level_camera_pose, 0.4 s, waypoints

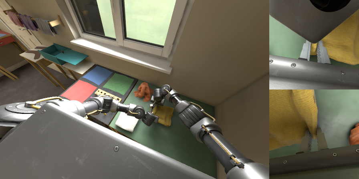R 214 765 394, 18 98 10, -89 12 44, 15. L 159 764 285, 32 86 40, 89 -12 -44, 16. Base. Head 22 53. Camera 787, 0 80 60, 100 0 0
R553691348518598510411512544015 L540691321532586540589488456016 B500500500 E500500

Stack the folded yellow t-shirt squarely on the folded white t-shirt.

R554691349518598510411512544008 L540691321532586540589488456008 E499500
